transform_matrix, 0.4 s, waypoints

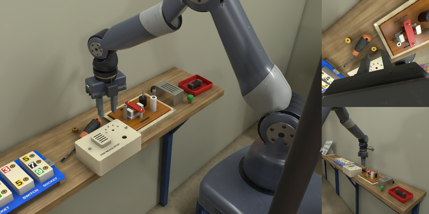R 520 210 86, 1 0 -100, -10 -99 0, 34. Base. Camera -242 671 720, 61 -55 -57, -64 -76 4
matrix: 0.995 -0.101 0.007 0.520 -0.101 -0.995 0.004 0.210 0.007 -0.005 -1.000 0.086; gripper: 0.034
base: 0.000 0.000 0.000

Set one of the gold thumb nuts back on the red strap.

matrix: 0.995 0.104 0.001 0.519 0.104 -0.994 0.010 0.218 0.002 -0.009 -1.000 0.083
base: 0.001 0.000 0.000
